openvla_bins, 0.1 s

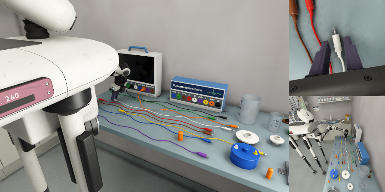R -197 10 1206, -35 75 57, 49 -37 79, 24. Base. Camera 535, -2 -91 -42

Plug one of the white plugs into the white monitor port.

129 130 129 128 128 128 55 128 128 128
